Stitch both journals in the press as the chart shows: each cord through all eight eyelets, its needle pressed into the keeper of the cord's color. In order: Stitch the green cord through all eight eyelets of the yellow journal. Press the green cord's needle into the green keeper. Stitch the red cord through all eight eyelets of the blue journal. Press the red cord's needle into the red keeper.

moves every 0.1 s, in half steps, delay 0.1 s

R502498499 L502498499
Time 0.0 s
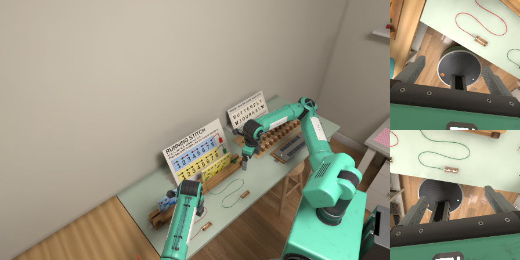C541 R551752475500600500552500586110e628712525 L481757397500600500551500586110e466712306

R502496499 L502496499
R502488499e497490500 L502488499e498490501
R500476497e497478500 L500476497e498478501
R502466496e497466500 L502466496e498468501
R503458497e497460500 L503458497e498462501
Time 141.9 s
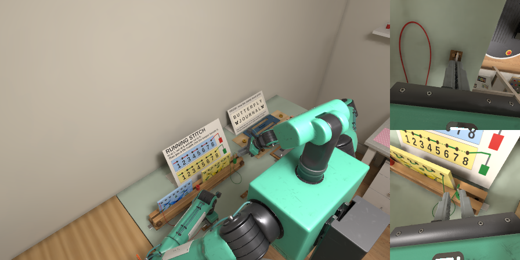C541 R544780515432571518526500597018e666701504 L497812424500600500564500423003e448749345

R450492445489504496500 L478446496499482490500
R441492435483506493500 L469462495500474487500
R440492430481506493500 L464474494498470486500
R443492433481506493500 L462478493497470484500
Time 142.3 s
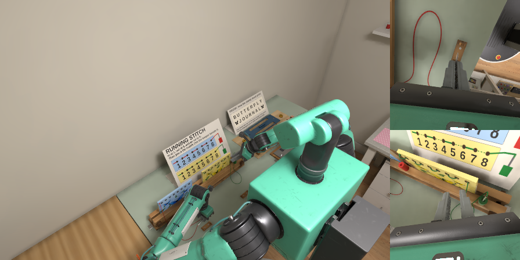C541 R533779503435575514529508595018e656704508 L491802424508600500575494434003e444745342

R444490435481508493500 L462478493498468483500
R444490435481508493500 L464476494500468484500
R443492433479506494500 L462476496500468484500
R444492435479506494500 L462476496500468484500
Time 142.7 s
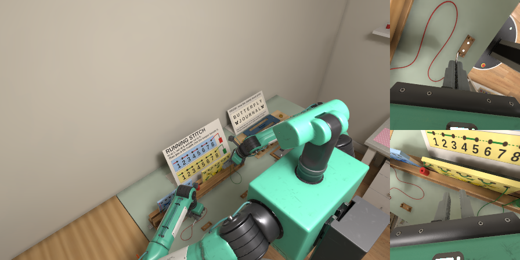C541 R520778489439579505535521591018e642710511 L483797423520598501587483454003e442742335

R445492434481506493500e421514507 L462476496498466486500
R444490435481506493500 L462476496498468486500
R444490435479506494500 L463476497500468484500
R444490435479508494500 L462476496500468484500
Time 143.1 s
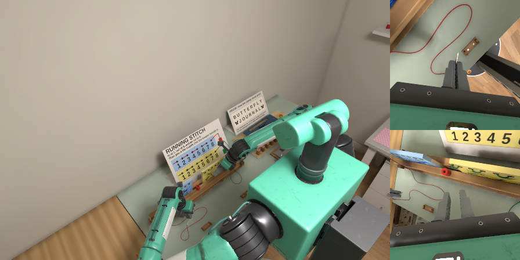C541 R507776475443582496541533585018e625714512 L474792422530595507593472477003e440739328

R445492436481508493500 L462476496500468484500
R447490435481506493500 L462476499500468484500
R445490436482506494500 L462476499497468484500
R444490435480506496500 L462476499497468484500
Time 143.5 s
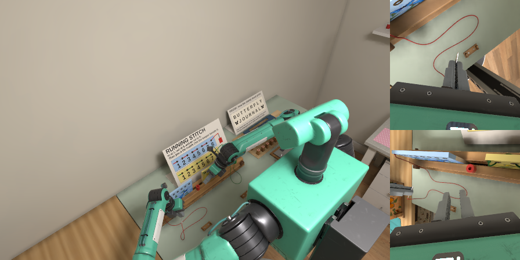C541 R494774461447584486547543577018e608718511 L465787422539591514592461500003e439736322

R447490435479506494500 L463476497500468484500
R448490437479506494500 L463476497500468484500
R447490435481508493500 L463474500498468486500
R445490436481508493500 L462474499498468486500e494484484
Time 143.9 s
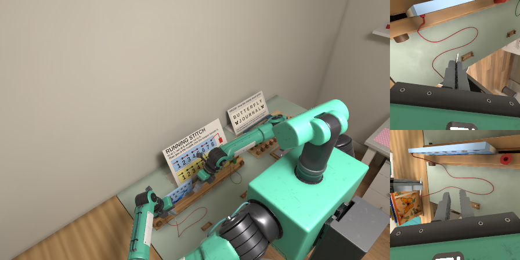C541 R481773447450583476553552567018e592722506 L456782422545586523583450523003e439733317

R444488438480506496500 L463476500500468484500
R442490436479506494500 L464478502500468484500
R441498440482506494500 L470488508498472486500
R437508451483506496500 L476500518498474489500
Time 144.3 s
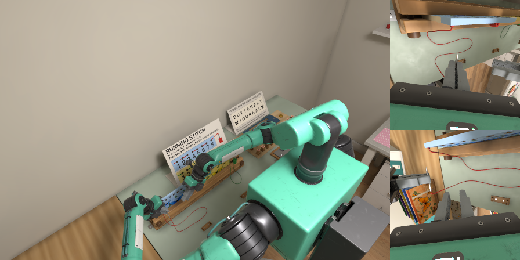C541 R467771433453581465560558555018e577726498 L447777422548581534569441543003e438730312

R441522474490504498500 L491522532499482493500
R449532493 L506536540500492497500
R467530502498500501500 L510532536
R481520503 L510522523
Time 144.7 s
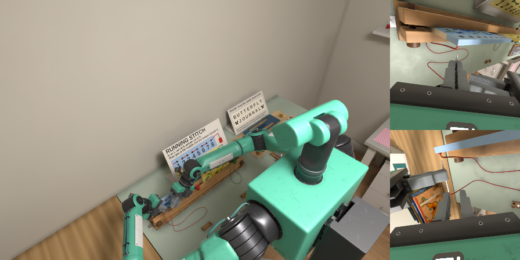C541 R455777428454580461562560550018e566729489 L446783429548579538561438550003e439734317

R494506502 L508510509
R500500500
hold
hold
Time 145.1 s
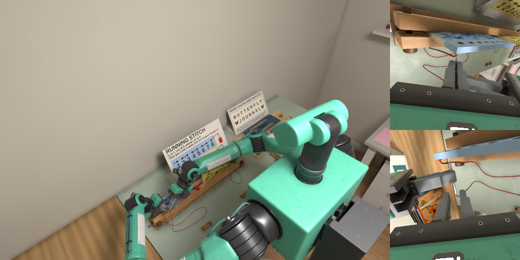C541 R453779429453579461561561550018e564730487 L446785431548579538561439550003e440736319

hold
hold
R506498500
L504496502
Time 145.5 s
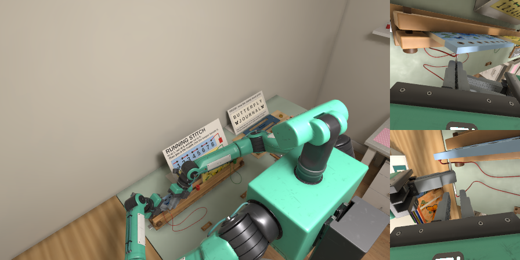C541 R453779429453579461561561550018e564730487 L446785431548579538561439550003e440736319

R504498502
L503498500
hold
hold
hold
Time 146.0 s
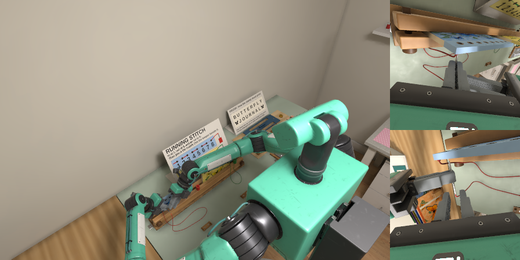C541 R453779429453579461561561550018e564730487 L446785432548579538561439550003e440736320

R498506494
R492516491501502502500
R488522486
R488522486
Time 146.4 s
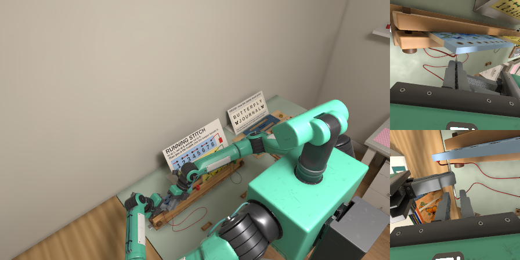C541 R451782428453579462562561550018e563731486 L446785432548579538561439550003e440736320

R492514491
R496506495
hold
hold
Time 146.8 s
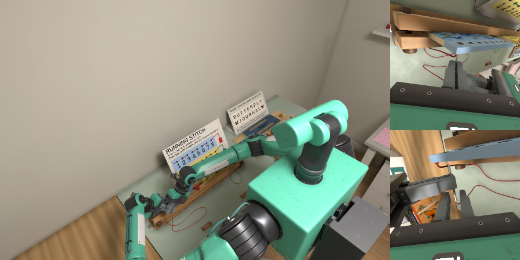C541 R449785426453579462562561550018e561732483 L446785432548579538561439550003e440736320

R504498499501500502482
hold
R503498500
hold
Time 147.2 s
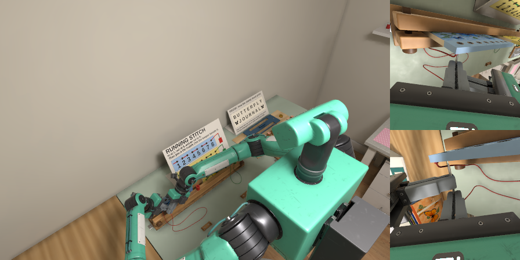C541 R449785426452579462561561550003e561732483 L446785432548579539561439550003e440736320

L503498500500500500515
hold
hold
hold
